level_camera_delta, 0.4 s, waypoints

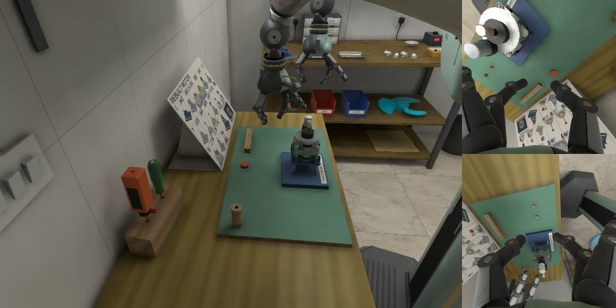R 272 380 973, -4 98 -17, 97 -1 -25, 45, tips 0 -32 145, 23 102 129, 0 31 147, -23 103 129. L 107 409 763, 2 100 0, -85 1 -52, 39, tips 0 29 145, 23 -103 129, 0 -27 147, -23 -103 129. Base. Camera 1459, -2 58 82, 100 4 0

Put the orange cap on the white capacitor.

R501500500500500500501t500500500i500499501m500499500r500500500 L419625514501497500501t500500500i500500500m500500500
